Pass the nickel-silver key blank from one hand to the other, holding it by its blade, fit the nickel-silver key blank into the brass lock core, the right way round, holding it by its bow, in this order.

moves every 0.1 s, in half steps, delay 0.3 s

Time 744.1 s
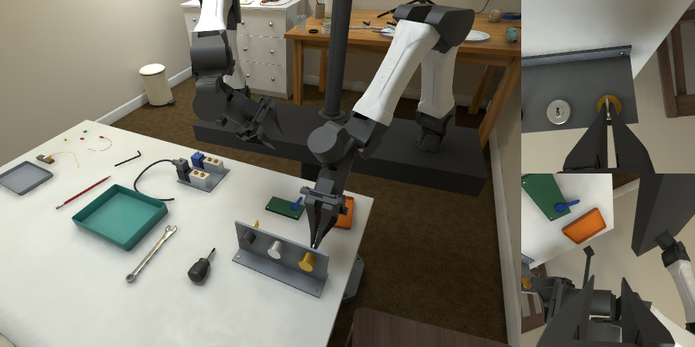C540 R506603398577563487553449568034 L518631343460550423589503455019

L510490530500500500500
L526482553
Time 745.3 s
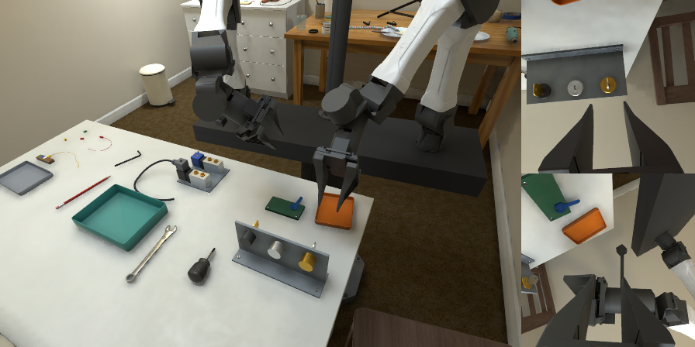C540 R506603398577563487553449568034 L528621362459550423589504455037

hold
hold
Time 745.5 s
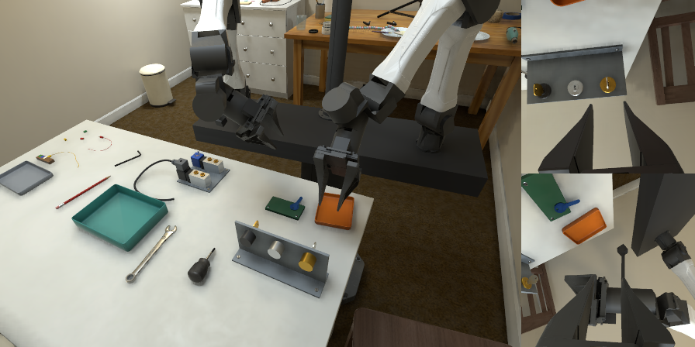C540 R506603398577563487553449568034 L528621362459550423589504455037

hold
hold
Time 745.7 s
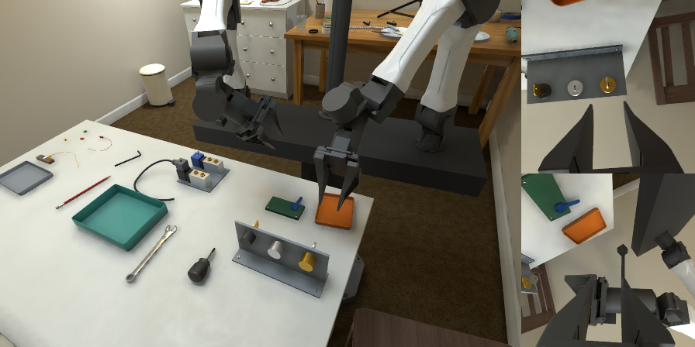C540 R506603398577563487553449568034 L528621362459550423589504455037

hold
hold
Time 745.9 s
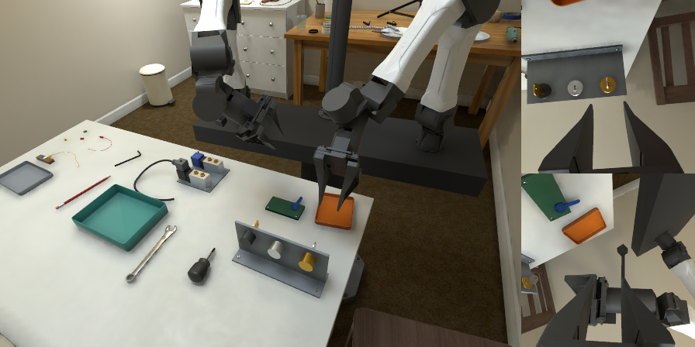C540 R506603398577563487553449568034 L528621362459550423589504455037

hold
hold
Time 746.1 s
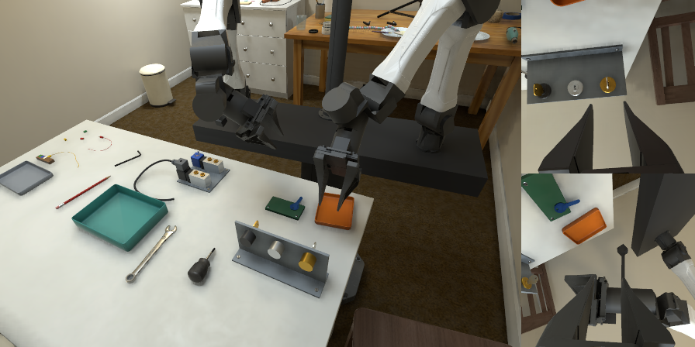C540 R506603398577563487553449568034 L528621362459550423589504455037

done
